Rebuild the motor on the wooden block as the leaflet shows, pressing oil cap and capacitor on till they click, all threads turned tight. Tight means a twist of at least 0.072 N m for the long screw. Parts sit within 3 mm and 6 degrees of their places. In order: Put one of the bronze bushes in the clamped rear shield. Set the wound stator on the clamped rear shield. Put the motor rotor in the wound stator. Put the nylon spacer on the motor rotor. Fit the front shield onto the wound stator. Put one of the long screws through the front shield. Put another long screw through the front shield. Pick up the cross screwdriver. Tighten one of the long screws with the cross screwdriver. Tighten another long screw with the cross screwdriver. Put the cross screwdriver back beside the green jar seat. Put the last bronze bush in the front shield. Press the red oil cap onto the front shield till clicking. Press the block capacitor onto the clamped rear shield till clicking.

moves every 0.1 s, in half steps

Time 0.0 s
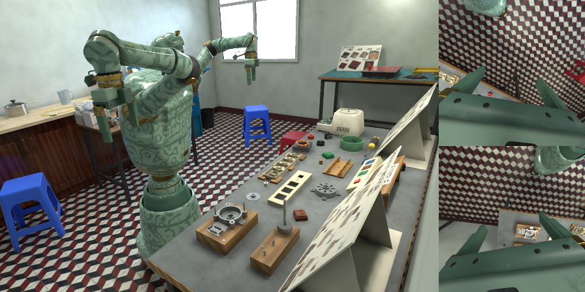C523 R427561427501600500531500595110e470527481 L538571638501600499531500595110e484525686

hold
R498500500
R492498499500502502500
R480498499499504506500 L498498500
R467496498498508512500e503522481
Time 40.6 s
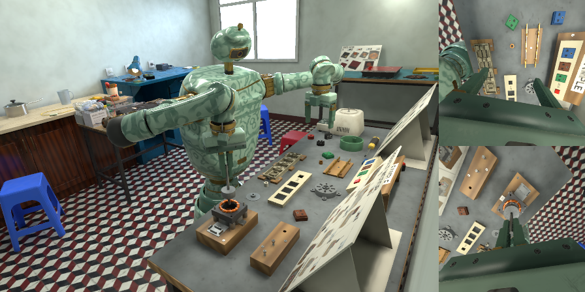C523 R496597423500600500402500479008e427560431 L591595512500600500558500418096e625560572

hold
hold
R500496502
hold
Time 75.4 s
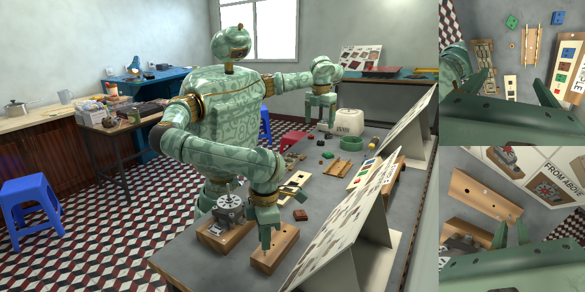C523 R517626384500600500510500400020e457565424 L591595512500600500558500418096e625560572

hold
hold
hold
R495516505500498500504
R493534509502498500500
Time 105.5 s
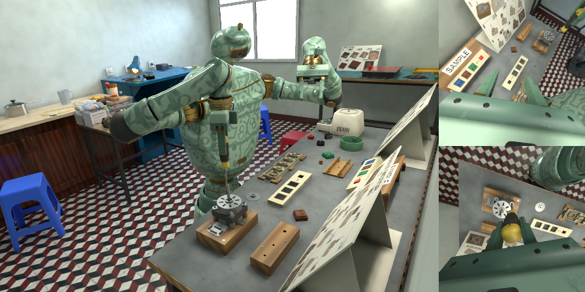C523 R495583435500600499525501597032e430556431 L577564495480574436405500531056e621581559

R502510500500574498500
R500510498502544498500
R500510498
hold
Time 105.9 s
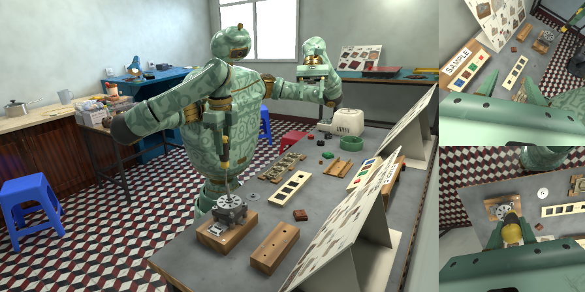C523 R495583435500600499557501582032e430558430 L577564495480574436405500531056e621581559

hold
R502500500502494500500
R500492500502484500500
R500490500502462500500
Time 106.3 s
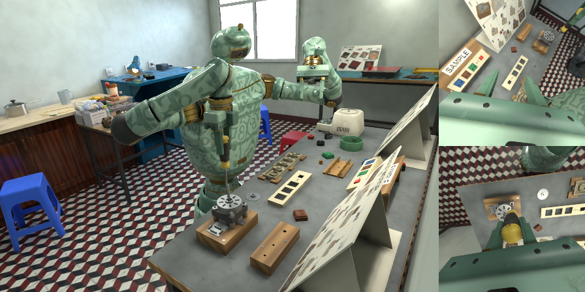C523 R495582435499600500553500585032e431557430 L577564495480574436405500531056e621581559

R500492502500440500500
R500496502500414500500
R500498500500396500500
R498498500500388500500
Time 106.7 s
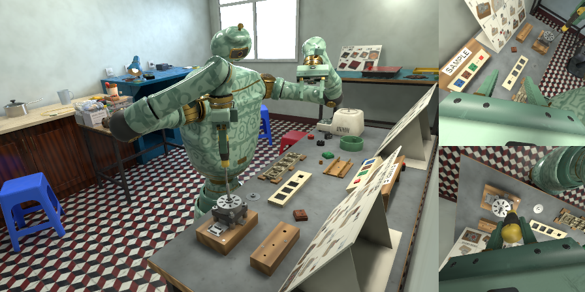C523 R496581435500600500496500600032e430555431 L577564495480574436405500531056e621581559

R498498500498386502500
R498498502498386502500
R500498502500386502500
R500500500500386500500
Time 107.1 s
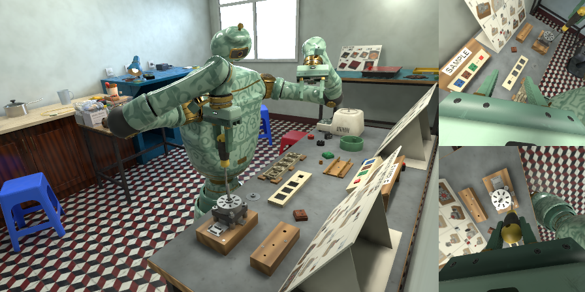C523 R495581435499600499423500564032e429552432 L577564495480574436405500531056e621581559

R498500500500386500500
R498498500500386502500
R498498502500386502500
R500498500500386502500
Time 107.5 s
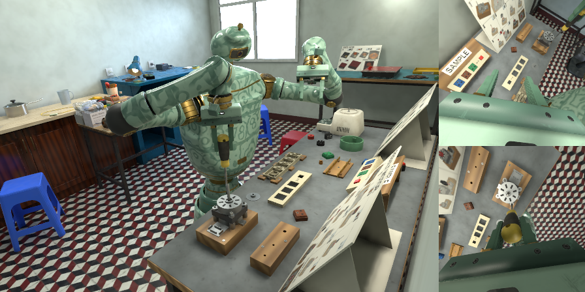C523 R495581435500600499401500485032e428551432 L577564495480574436405500531056e621581559

R498498500500386502500
R498498500500386500500
R500500502500384500500
R500498502500386502500
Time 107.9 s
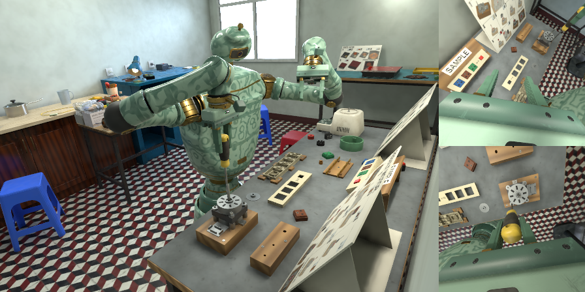C523 R495581435501600499446499416032e427550433 L577564495480574436405500531056e621581559

R500498500500386502500
R498498500502386502500e493486507
R498498500502386502500
R498498500500384502500
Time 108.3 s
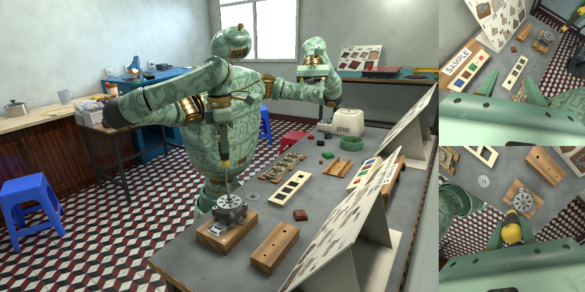C523 R495581435501600500526500404032e426547434 L577564495480574436405500531056e621581559

R500500500500388500500
R500500500500404500500
R498498500500426502500
R498498502500458502500
